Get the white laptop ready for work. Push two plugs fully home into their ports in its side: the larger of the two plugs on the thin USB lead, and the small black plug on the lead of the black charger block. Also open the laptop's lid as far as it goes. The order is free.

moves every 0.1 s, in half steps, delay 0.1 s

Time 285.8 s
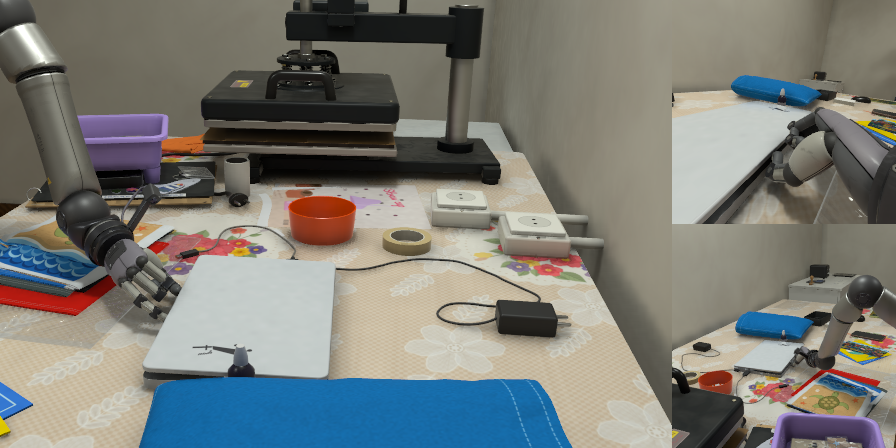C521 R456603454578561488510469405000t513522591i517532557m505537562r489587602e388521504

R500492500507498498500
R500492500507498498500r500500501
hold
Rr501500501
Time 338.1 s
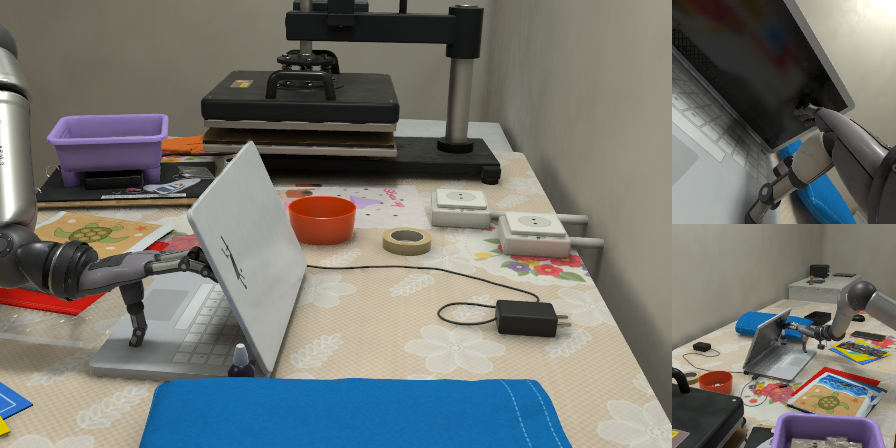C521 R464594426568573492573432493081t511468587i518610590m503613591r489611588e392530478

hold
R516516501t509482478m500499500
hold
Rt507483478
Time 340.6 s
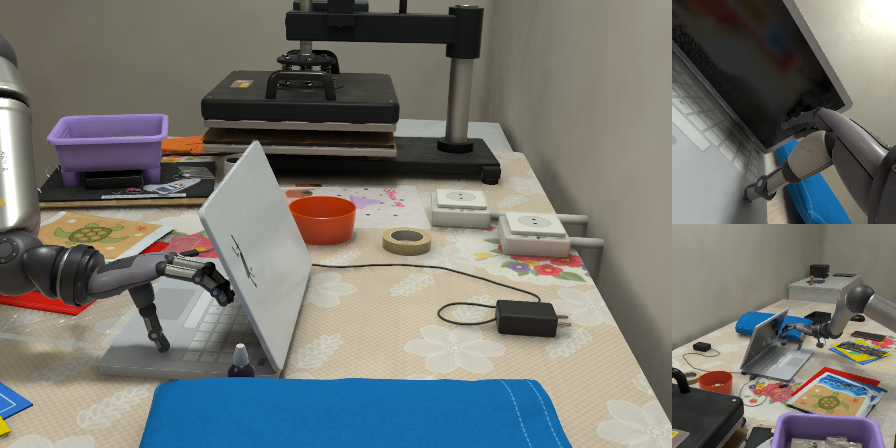C521 R468593423569572493572431502079t516487602i518578605m504579605r490580602e393534474

R514522480491490497500t497512502i500488500m500488500r500488500
R512520478491490497500t497510501i500488500m500488500r500488500
R512518481493490496500t497511500i500488500m500488500r500488500
R509512484493492496500t498509499i500489500m500488500r500488500
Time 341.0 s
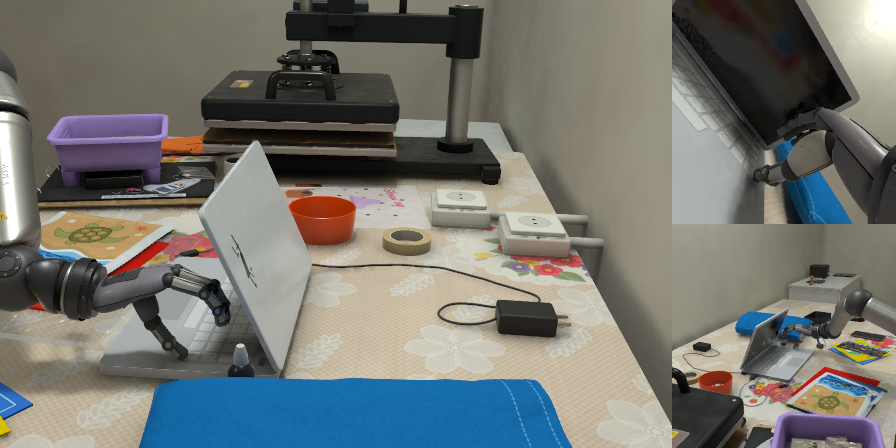C521 R469595420569572494572431508049t514503605i518564605m504566605r490567602e393537471

R507510487494492497500t499508499i500495500m500495500r500495500
R505506489494494497500t499510500i500497500m500495500r500495500
R503502494496496499500t500511500r500497500
Rt500505499i500496499m500498499
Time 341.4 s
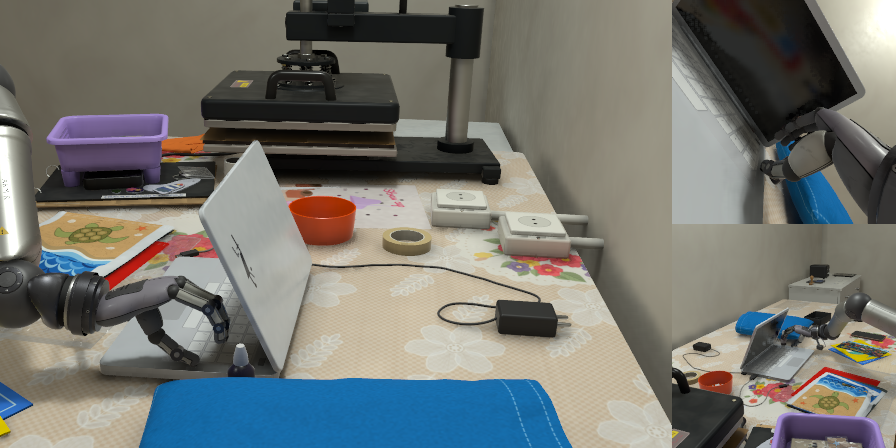C521 R471597418570571495571431513029t513515605i518556605m504557605r490558602e393540468

R500498500t502523493i499486495m500492497
Rt500504500i500499500m500499500
Rt502518495i500492498m500495499
Rt499493503i501508503m500504502
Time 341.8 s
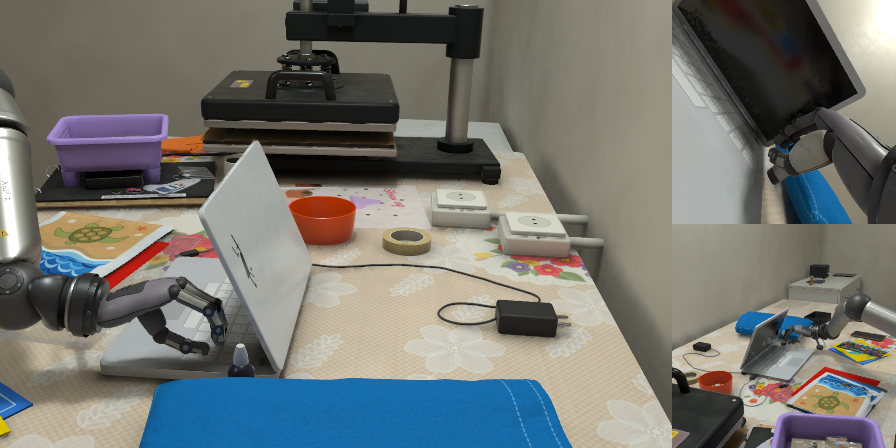C521 R471597417571571494571431514008t513530602i517549604m504552604r490556602e393541467

Rm500503501
R503500503496502502500
R510500504493506504500i500502500
R514500505490510507500
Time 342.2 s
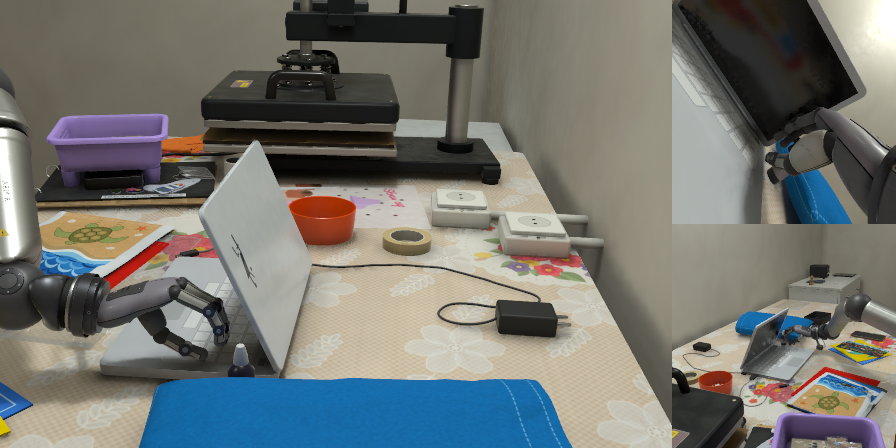C521 R471597417570571493571431514019t513524604i518555606m504555605r490556602e393541467

R517500505487512507500
R517502505487514507500
R517504505487514507500
R516508504490510507500
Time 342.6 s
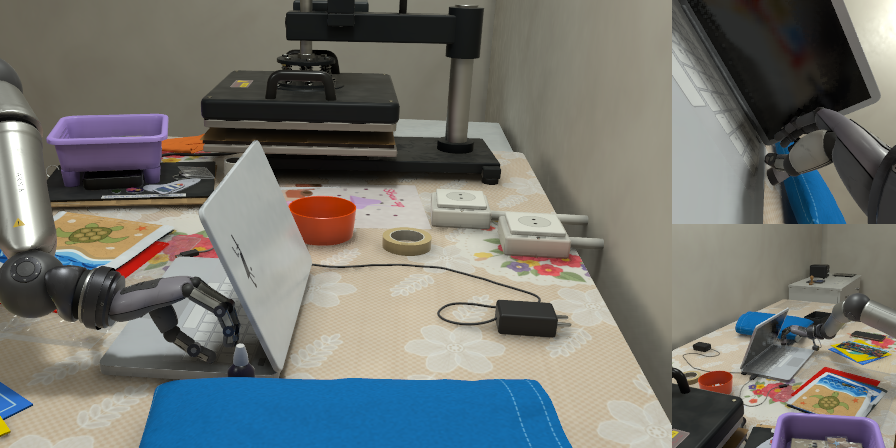C521 R474598418566573485575435513019t512523605i518555605m504555605r490556602e395540471

R513514504493506504500
R507518501
R501520501
hold
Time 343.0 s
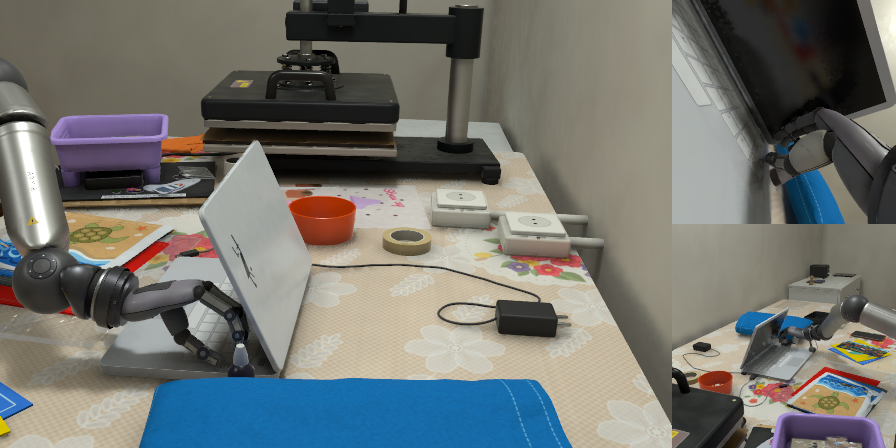C521 R476599418564574480577437513017t512526604i518555605m504555605r490556602e395541473

R500514500
Rt502494501
Rt502491502
Rt503490502
Rt503488503
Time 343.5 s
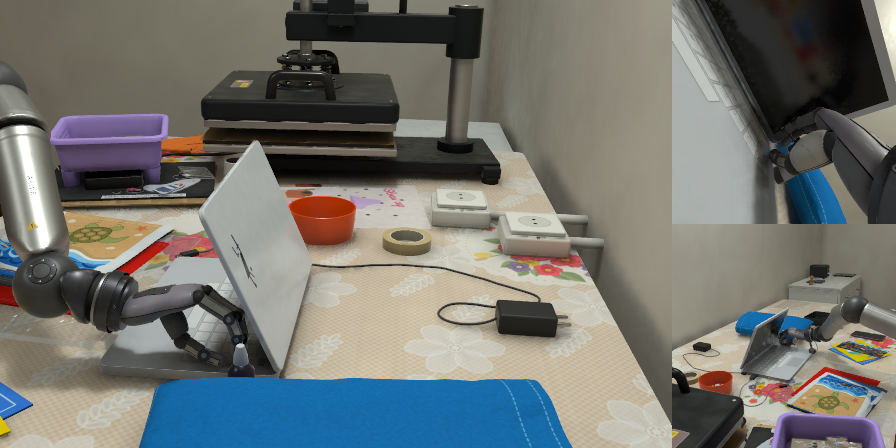C521 R476601418564574479576437513013t511530603i518555605m504555605r490556602e396542472

Rt503483503i500504500m500504500r500504500
R507508501501502501500t504471501i500513500m500513500r500512500
R514508502t505459499i500520500m500520500r500518500
R518508501503502500500t506447494i500525500m500525500r500521501
R521510501t507439486i500526497m500529498r500526498
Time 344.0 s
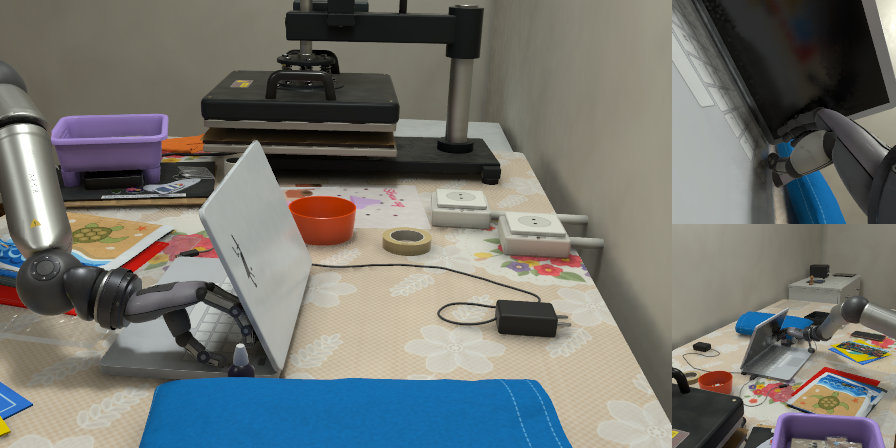C521 R477600418565574479576437513031t510524603i518571606m504566606r490568603e396542472

R524512501503500500500t510432476i500526491m499540490r500532492
R527516501503500500500t509429464i500533482m499548478r500542479
R528522499504500501500t512433456i500533478m499544474r500538477
R528528496t515439455i500530475m500533474r500529478
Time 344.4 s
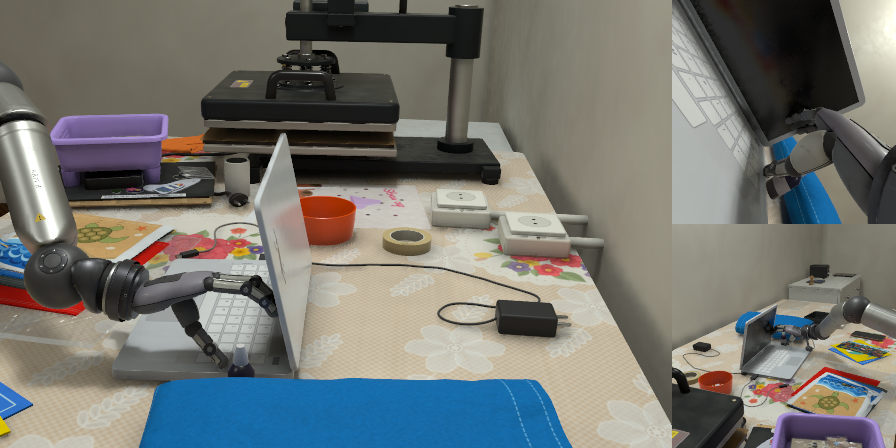C521 R480597419567572480574434513078t504508606i518598598m503600597r490600595e396543472

R524534492506502503500t520449455i500519480m500522479r500518480
R522536488t523461460m500515486r500505494
R522530488508502500500t527477470i500501499m500510492r500493507
R525524491507502496500t529480473i500491511m499508496r499491510
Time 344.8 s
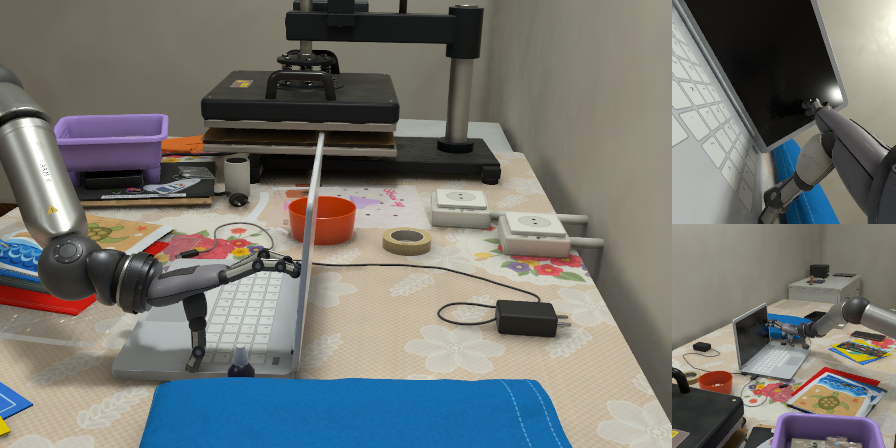C521 R482596420565573480576436513081t500470586i518622575m504621578r490623576e396543472

R529524492t527481474i500489514m498505500r500490510
R531526496508500491500i500491510m497502503
R531526496t524482474i500495505m497498505r500497503
R527526495508502491500t521481475m496495507
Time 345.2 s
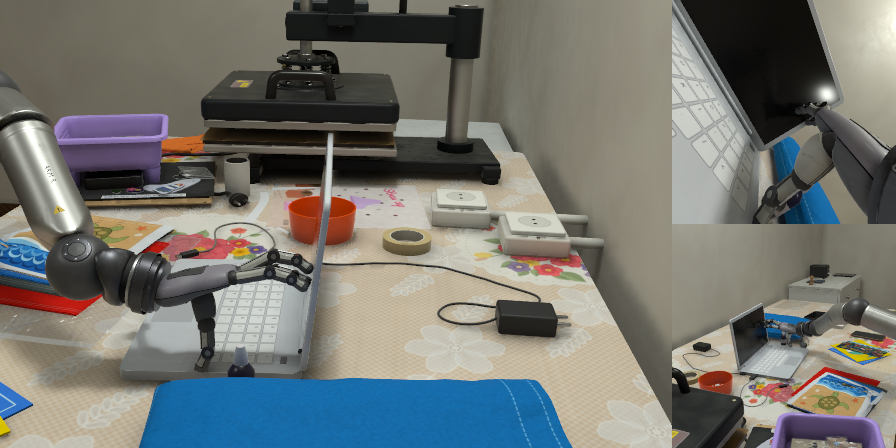C521 R485595419565573481576436513081t504469587i517611589m505625577r490612587e396545470

R524526495m496493509
R520526497t520482475m497490510
Rt520482476m498487512
Rt519482476m499487510
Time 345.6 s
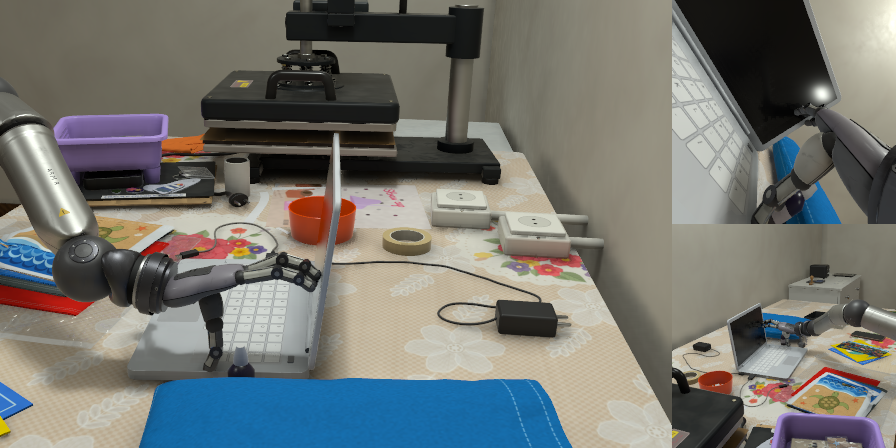C521 R487595419566573482575435512081t505469587i517610590m502619585r490611588e396546469

R510528495506502494500t519482477m500489508
Rm500493505
R508526497t518482477m501496502
Rt517482478m501499501
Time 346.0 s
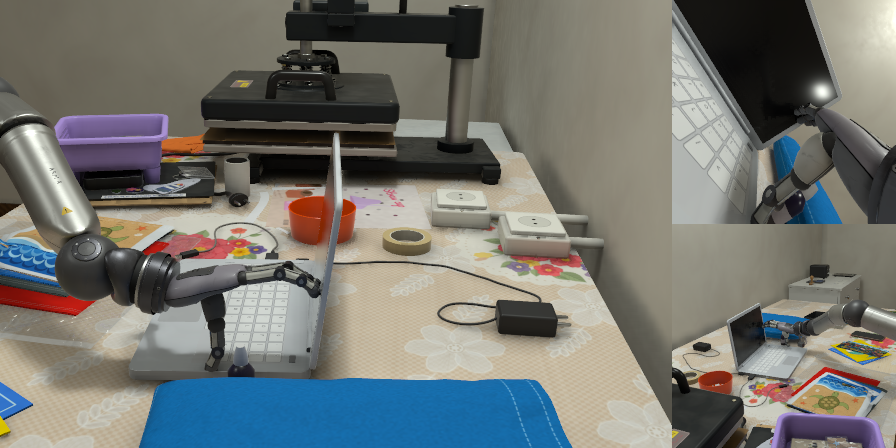C521 R488595419565574482576436511081t506469587i517610590m502606595r490611588e396546469

R507524498m501501499
R506512500m501504497
R504500498t516482479m501505496
R503486500
R500476503m500503497
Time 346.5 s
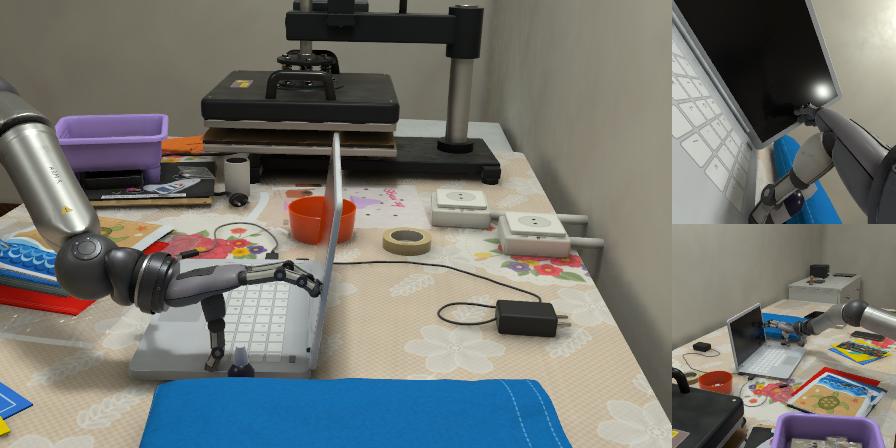C521 R487595418565574482576436511081t509469587i518610590m503608592r490611588e395546469

R499476504t509483479m500503498
hold
Rt496493494m500500501
Rt494499500m500499501
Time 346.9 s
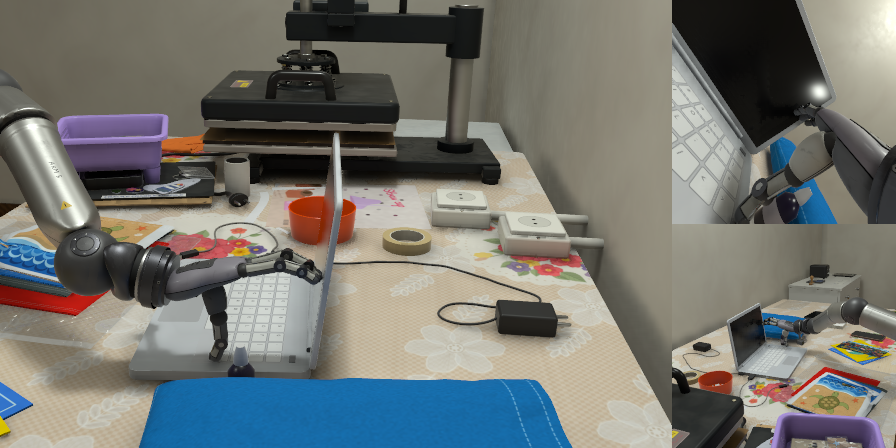C521 R488592419567572483574434510081t520467587i518610590m503612590r490611588e395544470

R499496501t494500501
Rt496500501
R497496506501500499500t498500500
R495488523504498490500
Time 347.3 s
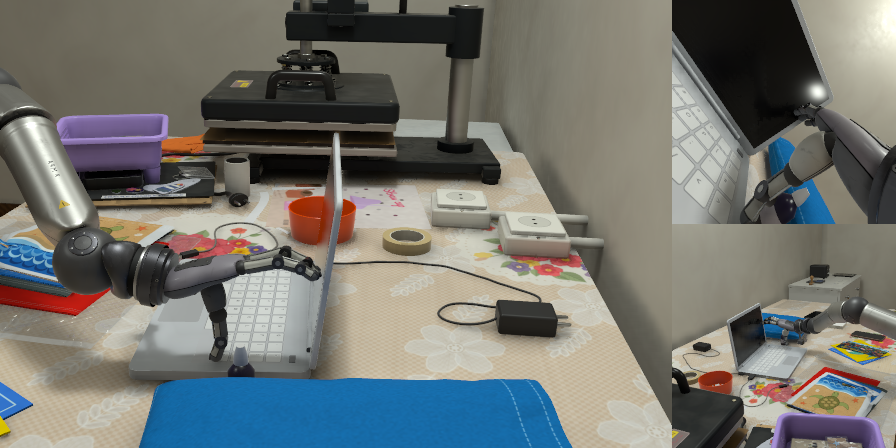C521 R488591418568572483574433510081t514468589i518610590m503611591r490611588e395543470

R493478545508496480500
R494470577511494471500
R494468605512496470500
R498476627511498474500
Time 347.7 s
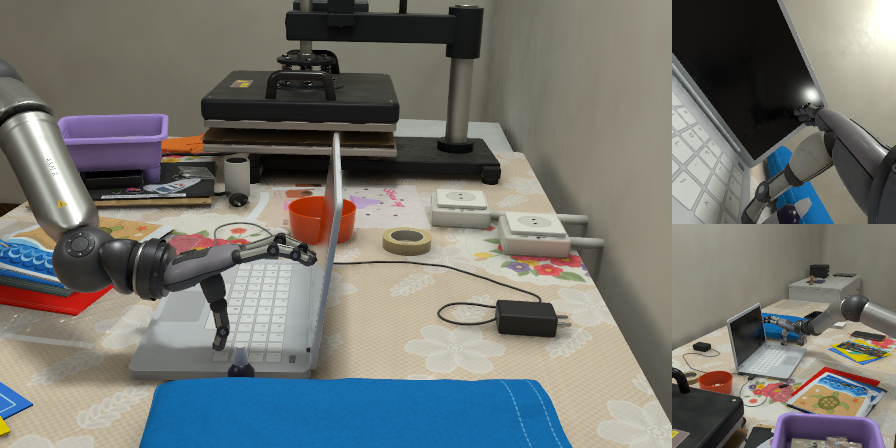C521 R487589424574566487568427508081t513468589i518610590m503611591r490611588e395540472

R502484643508500480500
R505492648507502484500
R506494651507504487500
R506496651508504488500
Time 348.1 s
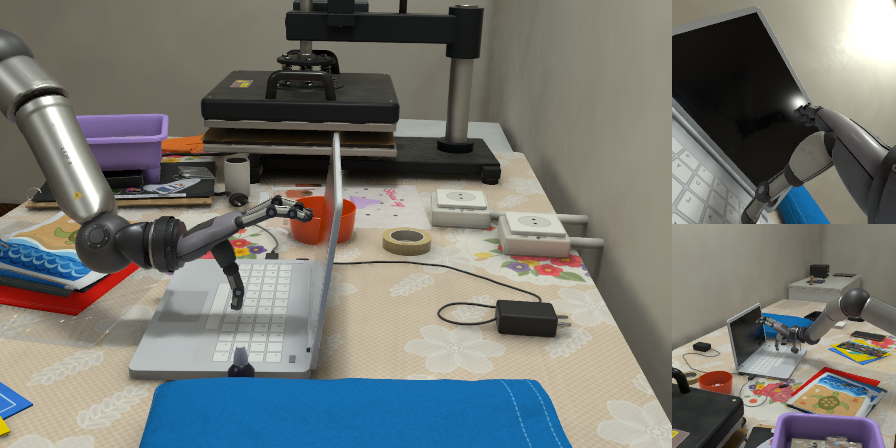C521 R488585445582557490558418505081t513468589i518610590m503611591r490611588e395533483

R506498651507504490500
R505500646507502490500
R507504638505502491500
R506508616
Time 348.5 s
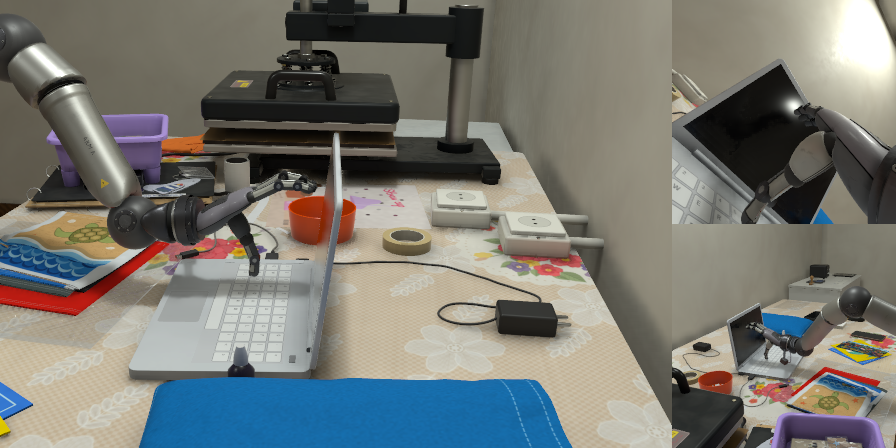C521 R490585469585552490552415500081t513468589i518610590m503611591r490611588e394530496

R505514590501500496500
R504510556
R502506530
hold
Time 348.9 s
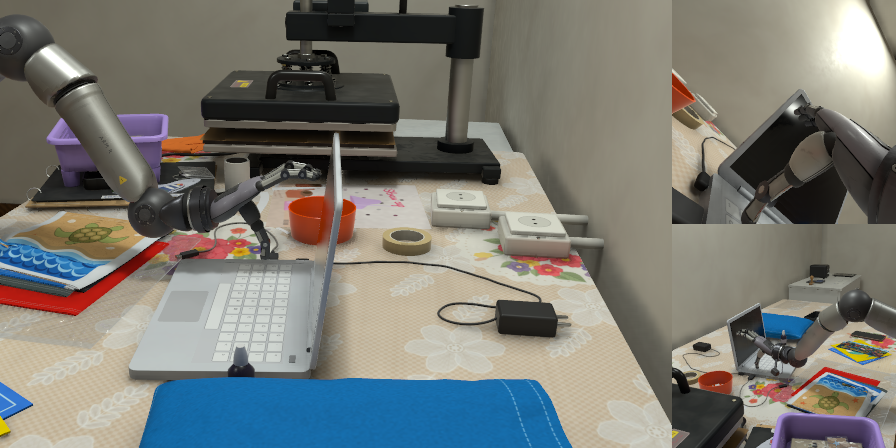C521 R491587485586550491550413499081t513468589i518610590m503611591r490611588e394532505

hold
hold
hold
R503506503
R507514504
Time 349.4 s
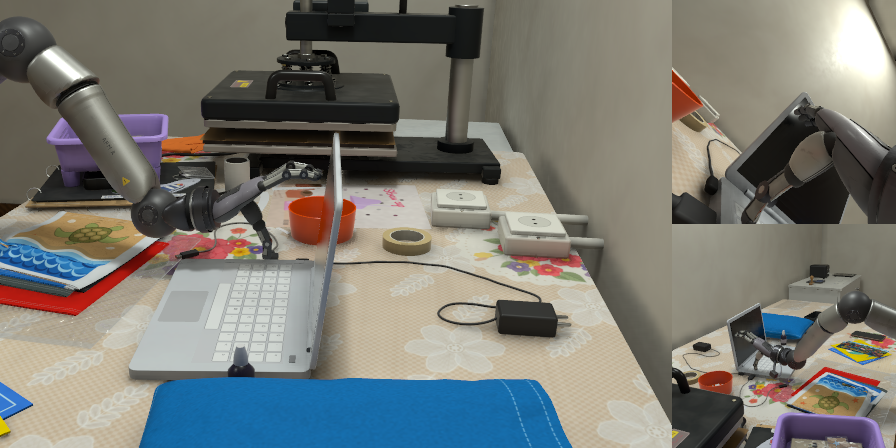C521 R491587486586549491550413499081t513468589i518610590m503611591r490611588e394533505

R507522504501502501500
R504524504
hold
R500514500500500500500
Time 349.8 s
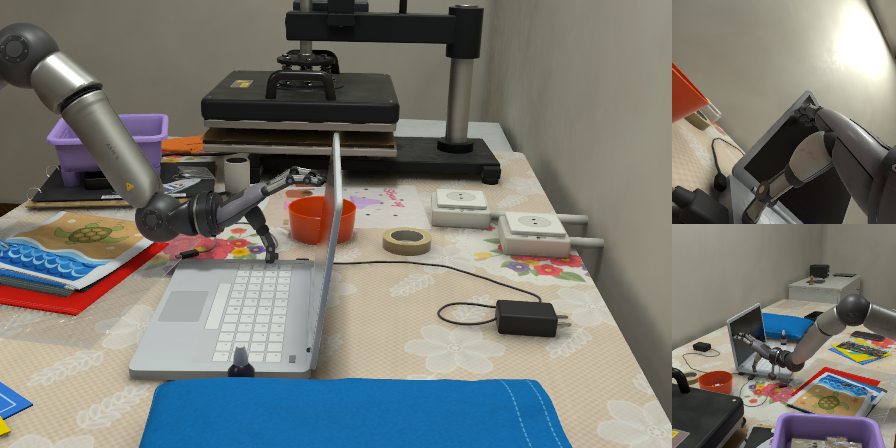C521 R493589486586550491550413498081t512469589i518610590m503611591r490611588e395534505

Rt502499499
hold
Rt503498498
hold
R501512499t503497498
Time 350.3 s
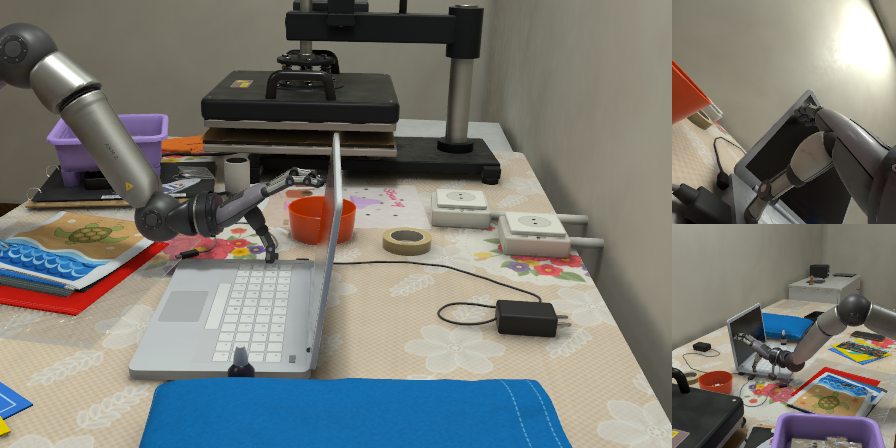C521 R492589487586551491551414498081t511471590i518610590m503611591r490611588e395535505

R501516499
R501522499t503496498
R503526500
Rt504495497
R503528500
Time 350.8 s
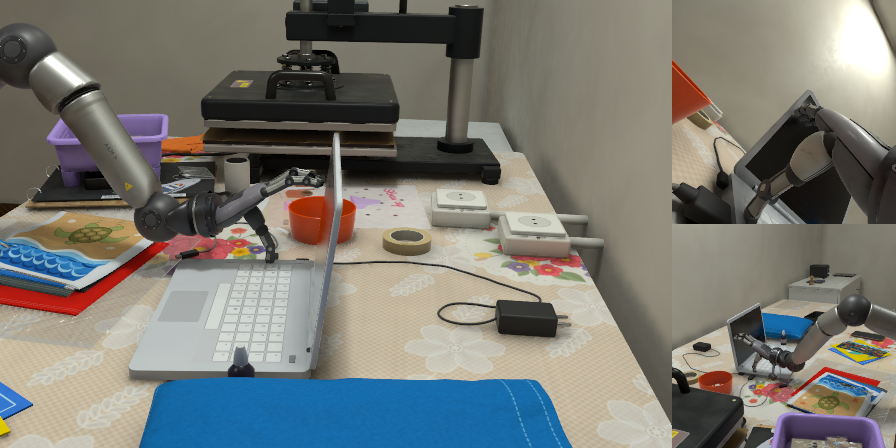C521 R492589487586550491550414498081t512471590i518610590m503611591r490611588e395535505

R504530498t505494496
R507532498500500503500t503494495
R513532498500500508500t503493494
R516534498499502513500
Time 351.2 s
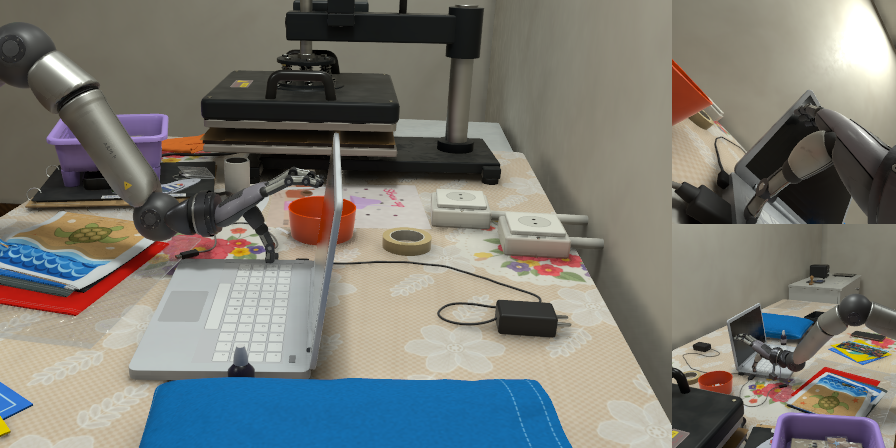C521 R492589487585552491552414498081t511472592i518610590m503611591r490611588e395535505

R517532497498502514500t503491492
R516532498499502516500t503490491
R518534498499500518500t503489490m500498502
R516534498499500521500t504489490m501496503
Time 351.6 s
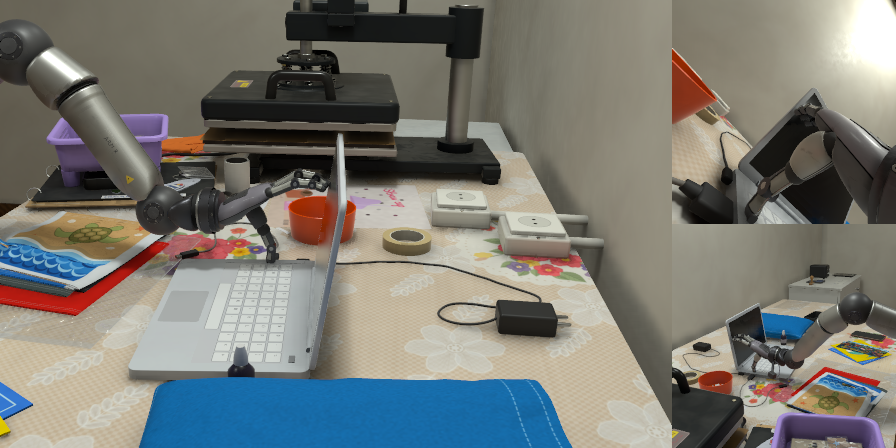C521 R493591487581557491557418498081t511473592i517611589m503614588r490611588e394534504

R516534498499500521500t505489490m501495504
R514536497499500524500t505489490m501493505
R513536498499500524500t505489490i501498501m501492506
R513536498499502524500
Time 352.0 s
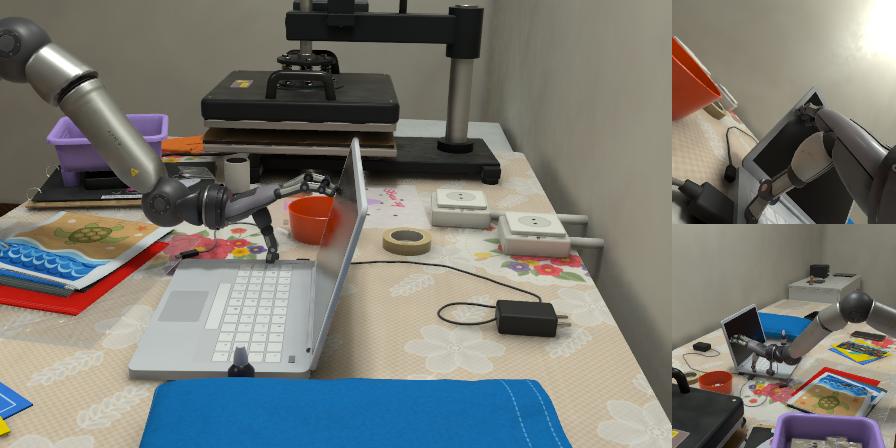C521 R495592487576564491565424499081t512471589i517611589m503615588r490611588e394533503

R510536498501502523500t506489490m501491506
R508534497499502518500m501491506
Rm501490506
R504530498t505489491i500501500m501490506
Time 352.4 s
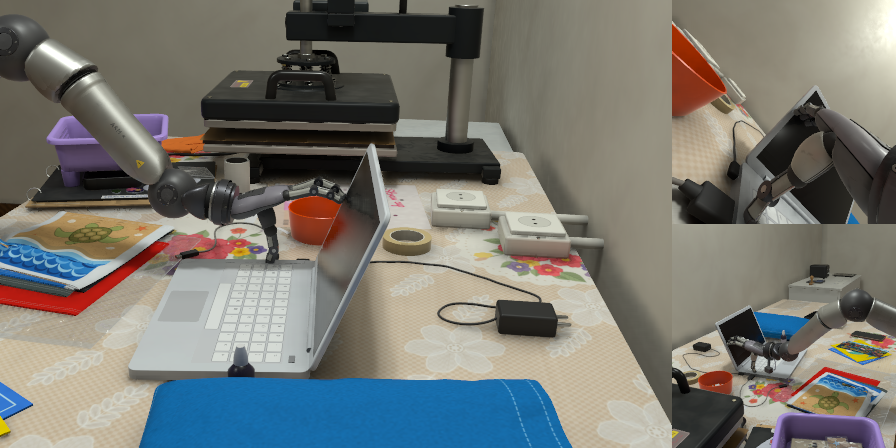C521 R496593487570571491571430499081t512469588i518609590m503613589r490611588e394532503

hold
Rm501491506
hold
R503530500502500507500
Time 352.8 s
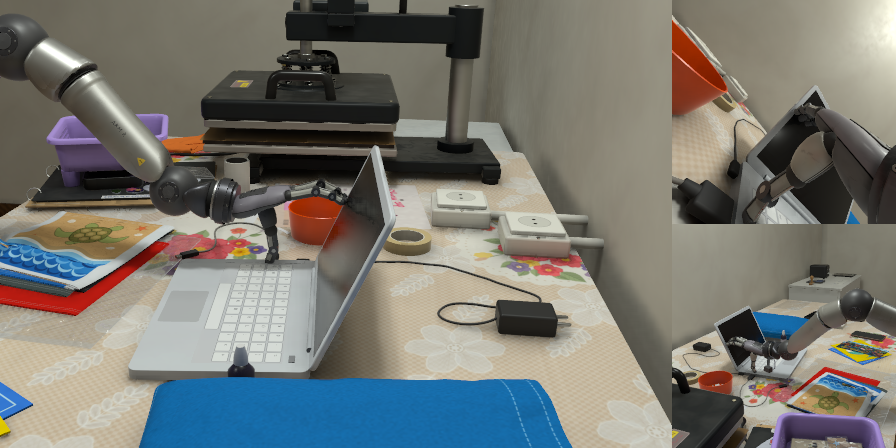C521 R496593487568572490573431499081t513469589i518610590m503609592r490611588e394532502

R504536498502500510500m501495504
R506540500502500516500m501495503
R508542500501502520500m502496503
R510542498501502523500m502495503
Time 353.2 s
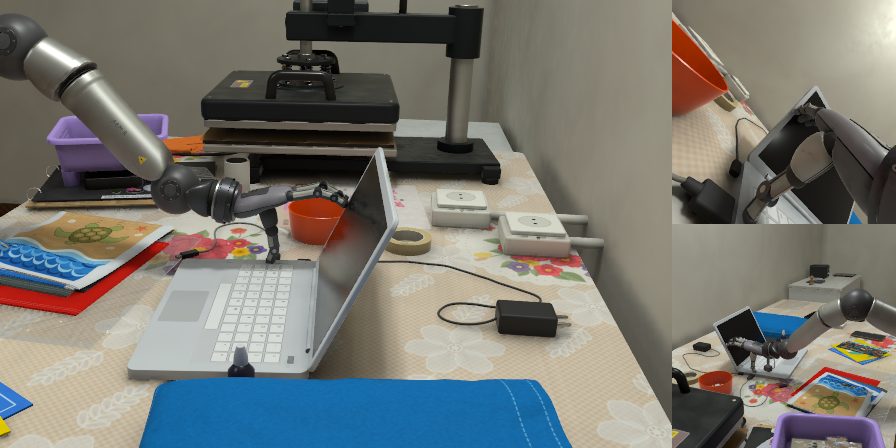C521 R496594487566575491575434499081t512470589i518610590m502610592r490611588e394532501

R510542498499502524500
R510544498499500524500t505488490m503494503
R508542500499500524500
R508542500499500524500t505488489
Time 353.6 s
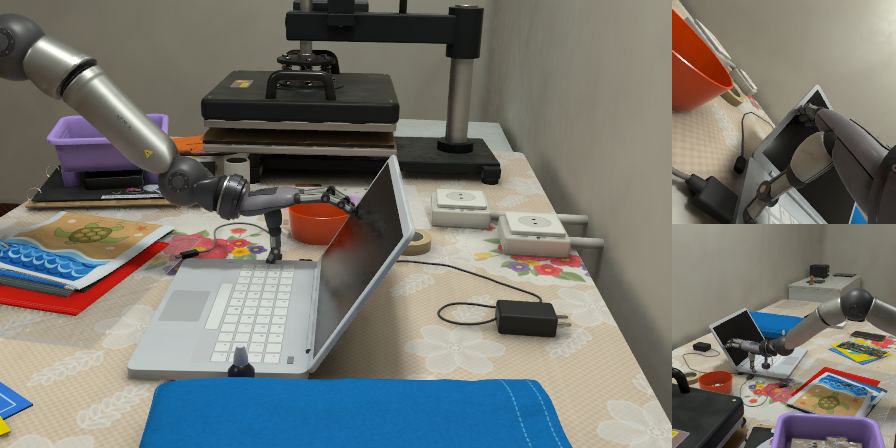C521 R497595487559580491581441498081t512470590i518610590m503611591r490611588e394532500

hold
hold
hold
R501538499t505487489m503494505
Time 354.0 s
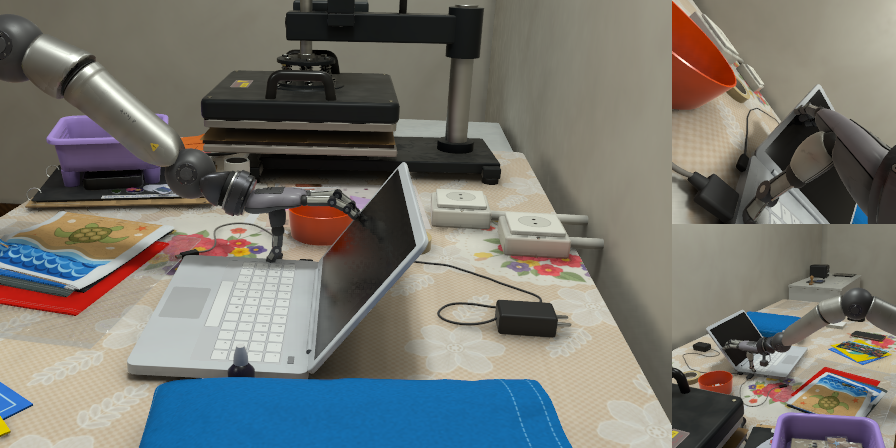C521 R498596487553585491585447499081t513469589i518610590m503611590r490611588e394532498

hold
Rt505487488
hold
R503542497500502508500m504493505
R503546497499502510500
R504548496499502513500
R504550496499500513500
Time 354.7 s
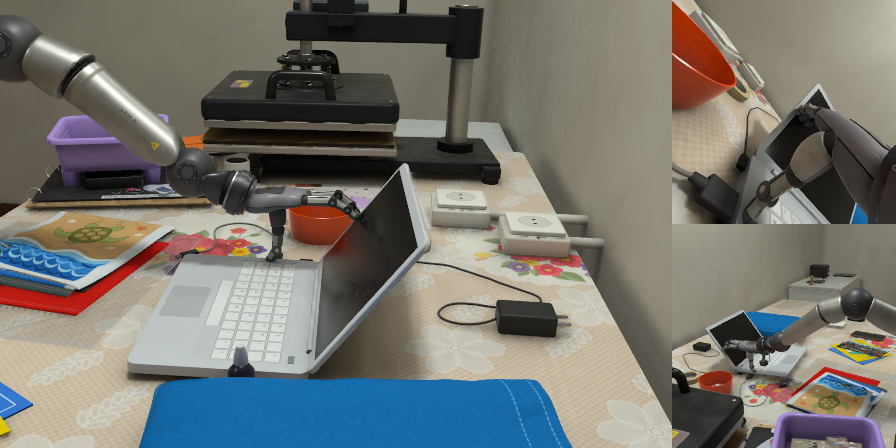C521 R498596487552585491585448498081t513469589i518610590m503611590r490611588e395532498

Rt505487488
hold
Rt505487488m503493506
R501550496
hold
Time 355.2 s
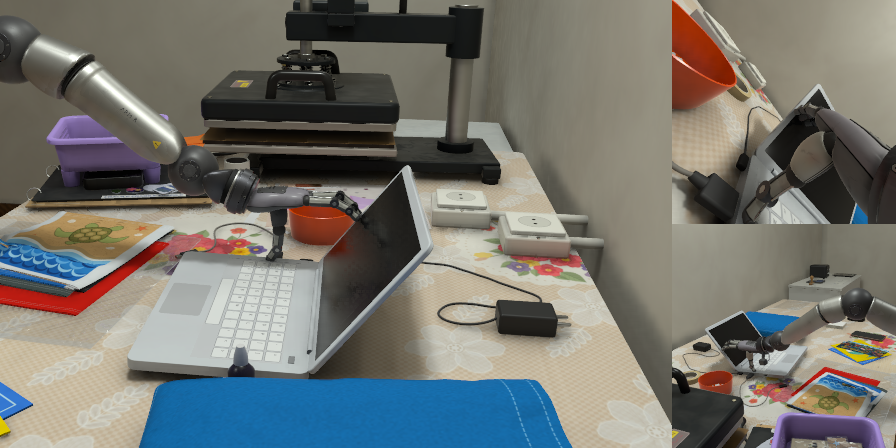C521 R498596487550586491586450498081t513469589i518610590m503611590r490611588e395532497

hold
R501546496m503492506
R501538496499500501500t504487488
R498534496499500499500
R498530496498502496500m503492505
R497528497500502494500
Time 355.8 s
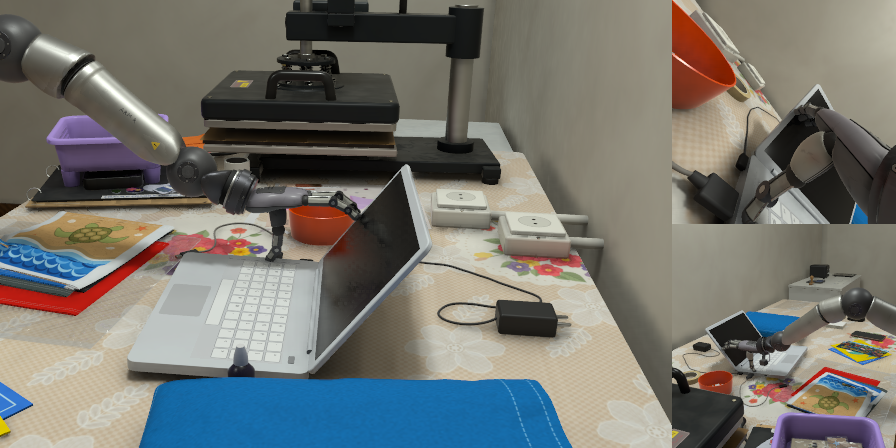C521 R498596487552585491585448498081t514469589i518610590m504611591r490611588e395532498

R497526497498500493500
R494522497500500489500
R491520497500500483500
R493518499500500483500t502488488m501494503
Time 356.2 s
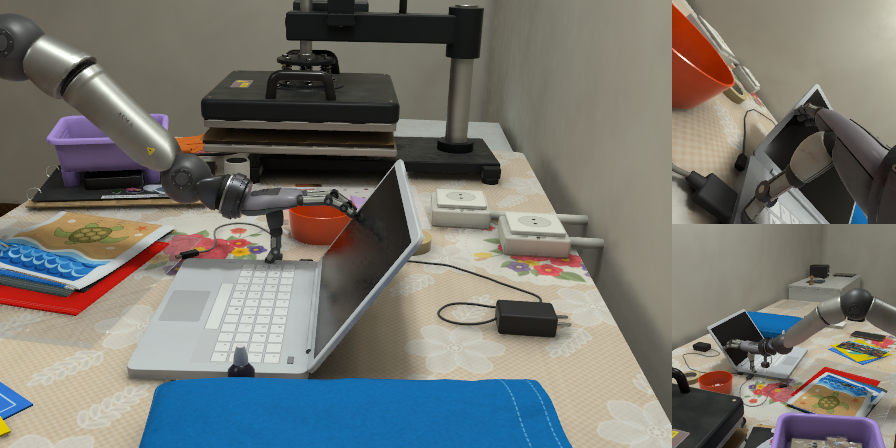C521 R497596486557581491582442498081t514468588i518610590m506608593r490611588e394531499

Rt502488489m499500499
Rm498505496
Rm498506496
Rt502488489m498505497
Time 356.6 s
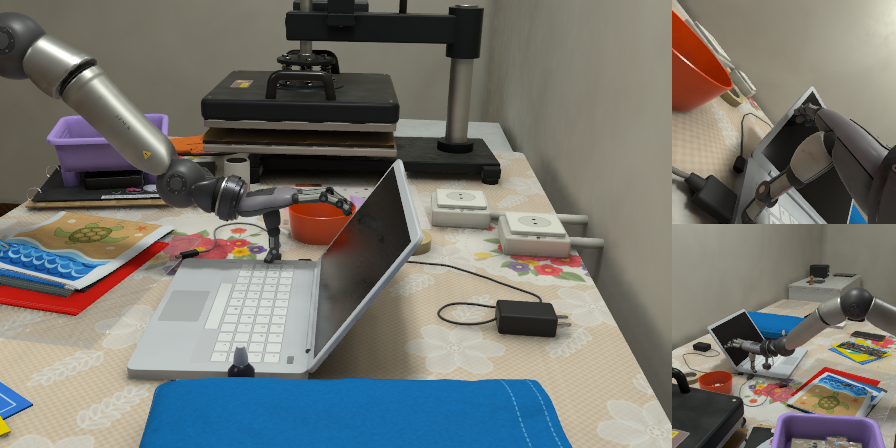C521 R497595487561579491579439499081t514468588i518610590m504608592r490611588e394531500

Rt501488490
hold
R500494500
R494480497
R482458496
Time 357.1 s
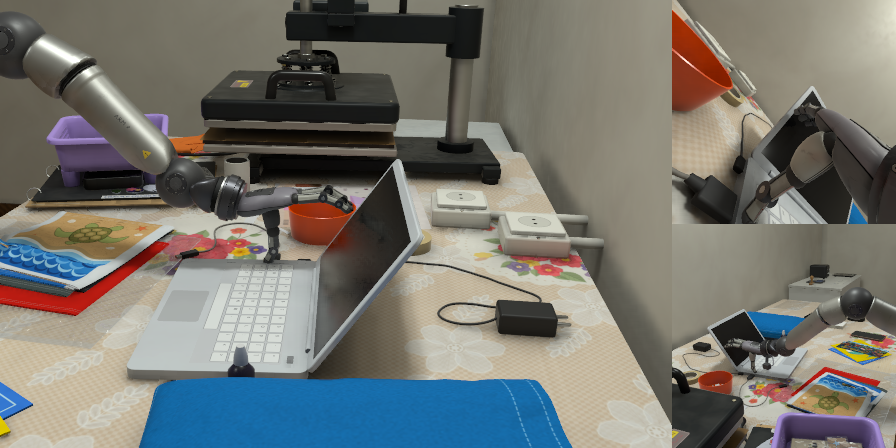C521 R496595487560579491579439498081t514468588i518610590m503611591r490611588e394530500

R462430497500500492500t500488490
R435412496501498493500t498495496
R409408494503496494500t497499499
R389412492504496496500t498500499
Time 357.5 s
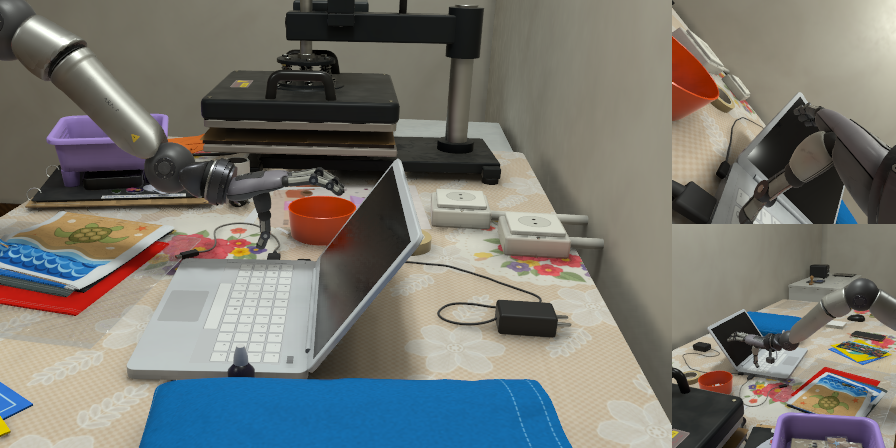C521 R492587486563577491578437498081t515468589i518610590m503611591r490611588e389522500

R378414492506494497500
R374414494506494497500
R372414492506494497500e382414485
R382422493506494497500e388432507
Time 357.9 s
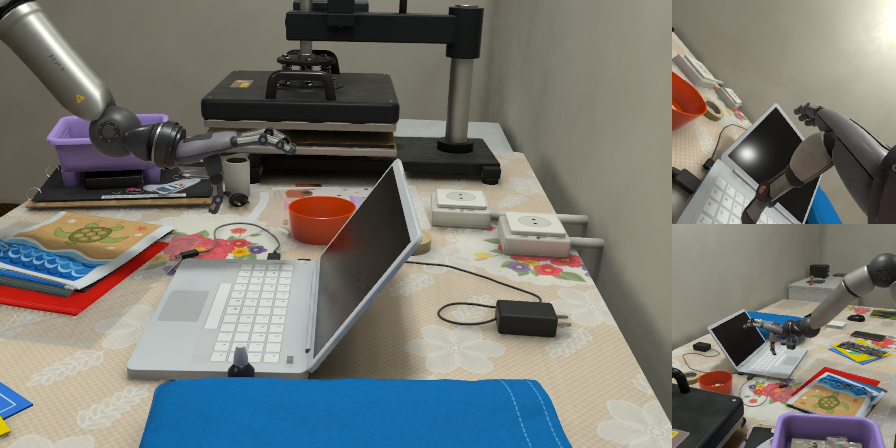C521 R472571485565576495576435499081t513469588i518610590m503611591r490611588e370502496

R398434494e403450527
R426452496504498498500e429468532
R456472497e457484522
hold
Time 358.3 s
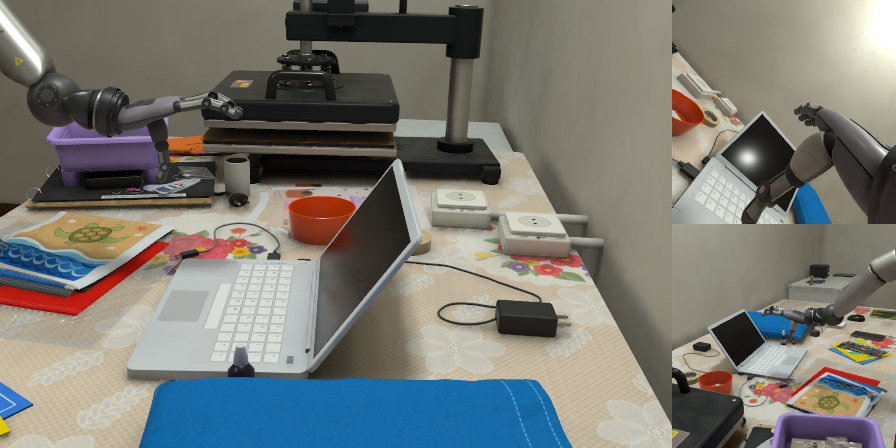C521 R458562484566575499575434500081t513469588i518610590m503611591r490611588e358496500

hold
hold
hold
hold
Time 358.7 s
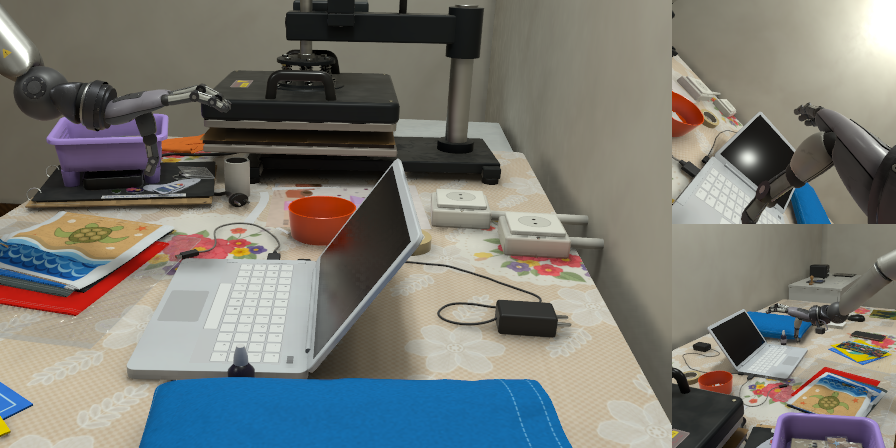C521 R456560484566575499575434499081t513469588i518610590m503611591r490611588e356496501

R499498501
hold
hold
hold
